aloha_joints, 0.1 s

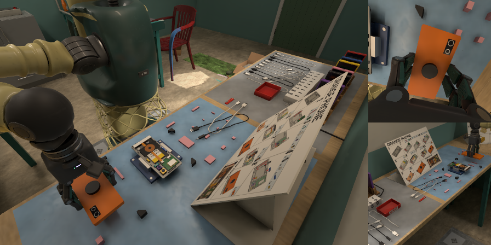R joints 142 70 43 113 -74 -87 36, 625 -451 65, 0 0 -100, 0 -100 0, 73. Torso joints 420. Base. Camera 947 -449 480, -53 52 -67, 70 71 -1
[2.482, 1.223, 0.755, 1.973, -1.293, -1.522, 0.627, 0.66, 0.420, 0.000, 0.000, 0.000]

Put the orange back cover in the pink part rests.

[2.491, 1.273, 0.719, 1.946, -1.340, -1.532, 0.564, 0.57, 0.420, 0.000, 0.000, 0.000]
